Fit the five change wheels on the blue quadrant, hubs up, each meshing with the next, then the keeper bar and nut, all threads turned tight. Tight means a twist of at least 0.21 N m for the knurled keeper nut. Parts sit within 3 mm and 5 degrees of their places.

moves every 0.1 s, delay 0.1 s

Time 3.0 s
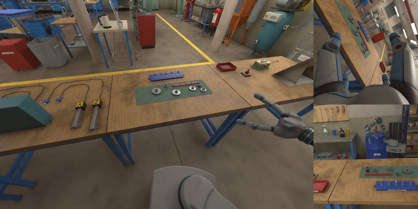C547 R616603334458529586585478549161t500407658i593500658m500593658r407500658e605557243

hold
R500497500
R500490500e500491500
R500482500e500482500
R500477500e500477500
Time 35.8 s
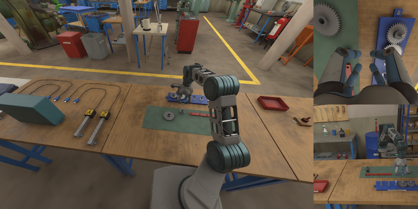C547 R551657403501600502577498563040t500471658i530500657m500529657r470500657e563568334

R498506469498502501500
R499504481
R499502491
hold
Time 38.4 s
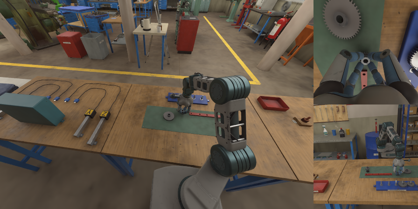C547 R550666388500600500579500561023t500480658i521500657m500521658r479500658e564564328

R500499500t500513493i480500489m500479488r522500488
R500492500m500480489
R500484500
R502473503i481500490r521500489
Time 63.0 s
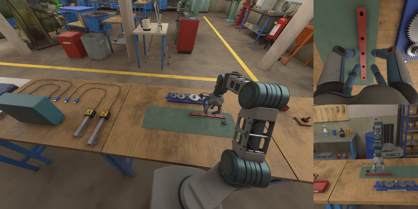C547 R598659382500600501579499561051t500465657i534500657m500535658r465500657e586563318

R500501497i501500500
hold
hold
hold
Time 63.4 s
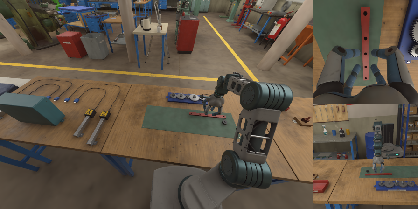C547 R598659380500600500579500561051t500465657i535500657m500535658r465500657e587562316

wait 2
R500505500
R501512499
R501517499
R501517500500499500500
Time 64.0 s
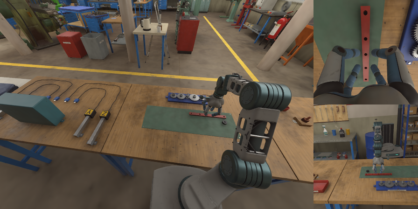C547 R598662380500600500579500561051t500465657i535500657m500535658r465500657e587563317

R500516500
R500513500
R500507500
R500502500
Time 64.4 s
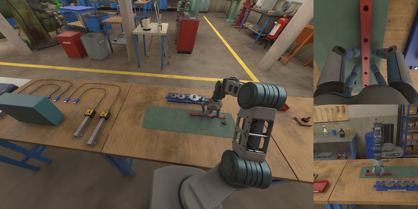C547 R598668380500600500579500561051t500465657i535500657m500535658r465500657e588565320

hold
hold
Rt500504500i496500500m500495500r505500500
R500501500
Rt500504500i496500500m500495500r505500500
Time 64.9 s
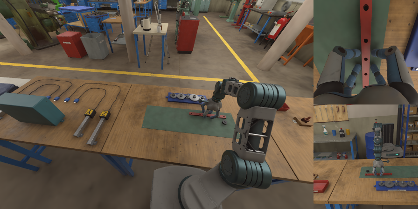C547 R598669380500600500579500561046t500468657i533500657m500533658r468500657e588566320

Rt500504500i496500500m500495500r505500500
Rt500504500i496500500m500495500r505500500
Rt500504500i496500500m500499500r502500500
Rt500499500i499500500m500498499
R500500500t500506497i490500496m500487495r512500495
Rt500513494i480500491m500477489r522500490
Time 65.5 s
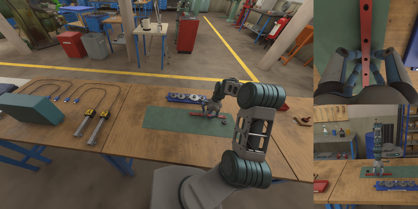C547 R598669380500600500579500561038t500472657i529500657m500528658r472500658e588566320

R500499500t500517492i474500487m500472486r527500486
R500493500t500512495i481500491m500478489r523500489
R500485500i482500491
R498471503t500511495i481500490m500479489r521500489
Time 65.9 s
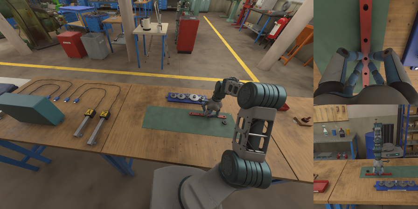C547 R598667380500600500579500561026t500477655i522500655m500522656r477500656e587565319

R495460507t500512494m500478488r522500488
R489461518e494497501
R482468528
R476481536
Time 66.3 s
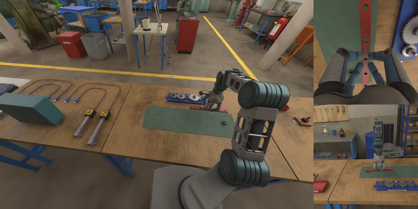C547 R595653385500600500579500561026t500477655i522500655m500522656r478500656e586563318

R472491542
R471497544
R471498544
R471498544
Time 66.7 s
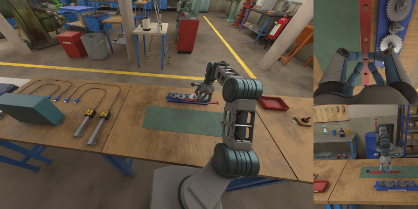C547 R583650403500600499579501561026t500477655i522500655m500522656r477500656e579568331

R471499543
R473499541501500500500
R476498537
R483498527
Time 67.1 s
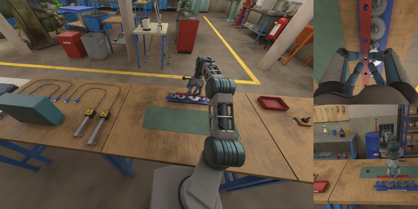C547 R572650421500600499579501561026t500477655i522500655m500522656r478500656e570579347

R489499516
R496498507
hold
hold
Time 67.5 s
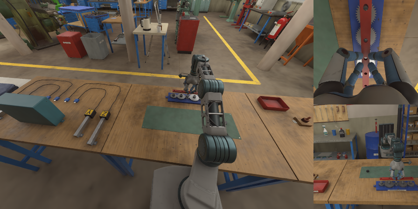C547 R568650427500600500579500561026t500477655i522500655m500522656r477500656e564586355

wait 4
R499500500
R499501500500500499500
R500504500
R500505500
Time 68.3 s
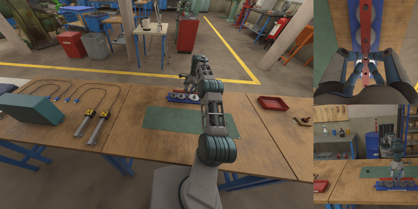C547 R567650427500600500579500561026t500477655i522500655m500522656r477500656e564587355

R501507499
R500506499
R500506500
R500505500
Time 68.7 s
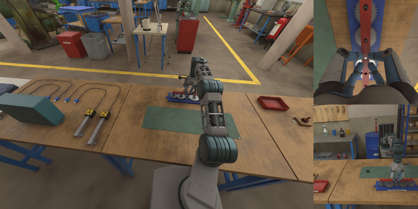C547 R567654427501600500579500561026t500477655i522500655m500522656r477500656e564587355

R500505500
R500504500
R500505500e503506499
R500504500e502504500
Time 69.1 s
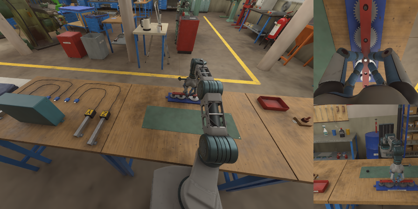C547 R567657427501600500579499561026t500477655i522500655m500522656r477500656e564588355

R500502500
R499500500
hold
R500500500
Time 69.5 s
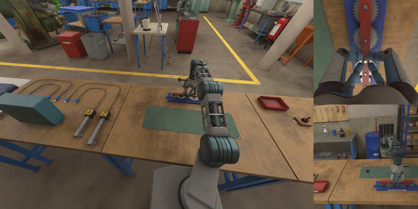C547 R567658427501600500579499561026t500477655i522500655m500522656r478500656e564589355

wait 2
R500501500t500510495i483500491m500481490r519500489
Rt500502499i494500497m500492496r508500496
R500500500t500493501i506500501m500506500r495500500
R500498500t500490503i510500503m500511502r490500502
R500492499t500489503i512500503m500512502r489500502
R503486497500498500500t500495502i507500502m500507502
R511484487500490500500t500499500r497500500
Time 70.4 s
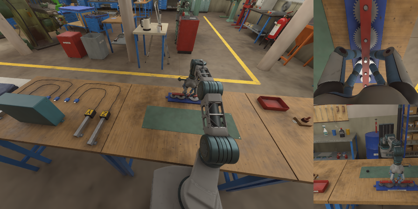C547 R567657427501600500579499561044t500468657i530500657m500530657r470500657e564588355

R521486476500480500500
R529491467500473501500r501500500
R532497463499470501500
R533501461499468500500
